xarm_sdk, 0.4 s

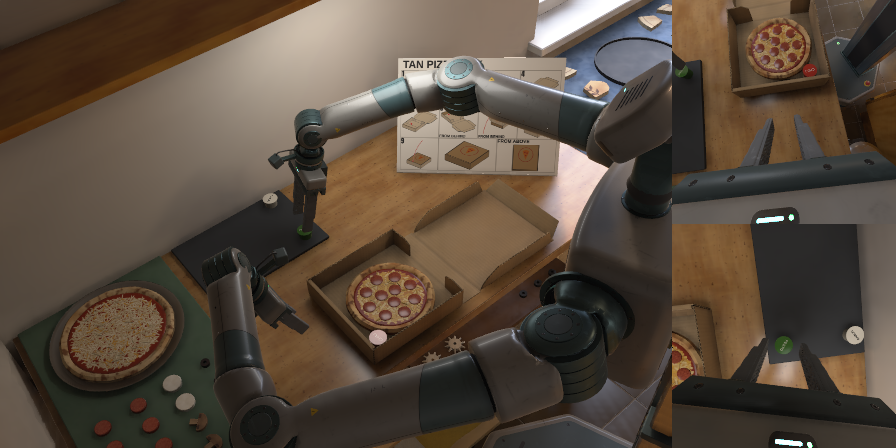R 796 -71 74, 11 17 -98, 82 -57 0, 58. L 607 213 120, -15 -40 -91, -93 36 0, 38. Base. Camera -31 844 1279, 44 -55 -71, -83 -55 -9
right.set_servo_cartesian([796.5, -71.2, 73.8, -179.8, -11.8, 55.2])
right.set_gripper_position(382)
left.set_servo_cartesian([606.7, 213.2, 120.0, 179.9, -25.1, -110.8])
left.set_gripper_position(249)
base.move(0.0, 0.0, 0.0)

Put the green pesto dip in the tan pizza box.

right.set_servo_cartesian([797.9, -72.4, 35.3, -179.8, -11.8, 55.1])
left.set_servo_cartesian([606.9, 213.1, 119.9, 179.9, -25.1, -110.8])
base.move(-0.1, 0.0, 0.0)
